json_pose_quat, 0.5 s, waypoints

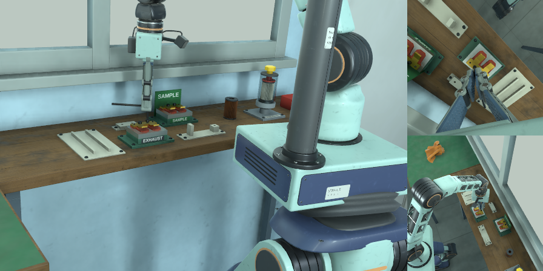R 427 250 96, 1 0 -100, -95 33 -1, 4. Camera -705 610 454, 85 -40 -35, -39 -92 8
{"arm": {"position": [0.427, 0.250, 0.096], "rotation": [0.004, -0.581, 0.814, -0.004], "gripper": 0.004}}

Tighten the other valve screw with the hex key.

{"arm": {"position": [0.423, 0.249, 0.095], "rotation": [0.001, -0.937, 0.350, -0.004], "gripper": 0.000}}
